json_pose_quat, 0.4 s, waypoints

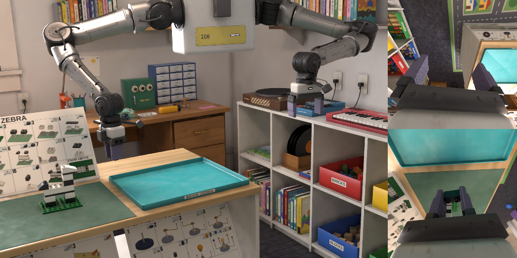R 264 -472 934, 0 1 -100, 95 31 0, 30. L 393 192 1039, 0 0 -100, 0 -100 0, 94. Base. Camera 1779 -664 1379, -93 29 -24, 31 95 -4
{"right": {"position": [0.264, -0.472, 0.934], "rotation": [0.003, -0.587, -0.809, -0.001], "gripper": 0.030}, "left": {"position": [0.393, 0.192, 1.039], "rotation": [0.000, 1.000, 0.000, 0.000], "gripper": 0.094}, "base": [0.000, 0.000, 0.000]}

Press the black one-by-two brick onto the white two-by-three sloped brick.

{"right": {"position": [0.265, -0.589, 0.959], "rotation": [0.000, -0.628, -0.779, 0.001], "gripper": 0.000}}
